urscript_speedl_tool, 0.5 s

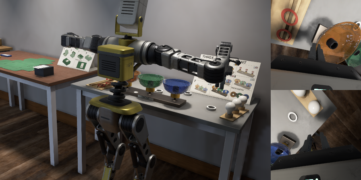R 478 401 1395, 0 100 0, 34 0 -94, 28. L -107 465 1850, 24 97 -8, 89 -26 -37, 3. Base. Camera 599, 1 30 95, 100 -5 0

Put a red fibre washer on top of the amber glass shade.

speedl(in_tool([0.000, 0.000, 0.000, 0.00, 0.00, 0.00]), a=5) # right
rq_move(190) # right
speedl(in_tool([0.000, -0.001, -0.012, 0.01, 0.00, 0.00]), a=5) # left
rq_move(189) # left
set_base([0.000, 0.000, 0.000])
